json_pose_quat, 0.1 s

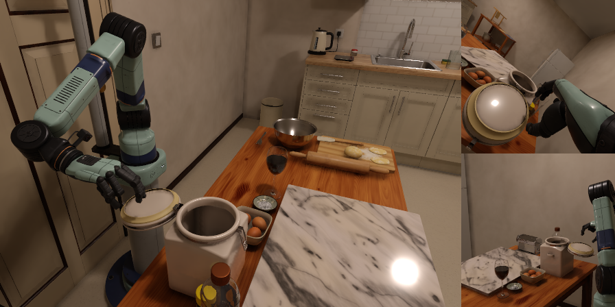R 348 -459 984, 49 3 -87, 86 12 49, 60, tips 15 9 125, 24 85 125, 6 85 125, -10 40 66, -22 39 59. Camera 756 -889 1410, -30 83 -48, 93 36 3
{"arm": {"position": [0.348, -0.459, 0.984], "rotation": [0.180, 0.640, 0.725, 0.181], "gripper": 0.060, "thumb": [0.015, 0.009, 0.125], "index": [0.024, 0.085, 0.125], "middle": [0.006, 0.085, 0.125], "ring": [-0.010, 0.040, 0.066], "little": [-0.022, 0.039, 0.059]}}

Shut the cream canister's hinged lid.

{"arm": {"position": [0.318, -0.466, 0.965], "rotation": [0.248, 0.611, 0.705, 0.261], "gripper": 0.061, "middle": [0.007, 0.085, 0.126], "ring": [-0.010, 0.040, 0.065], "little": [-0.021, 0.039, 0.059]}}
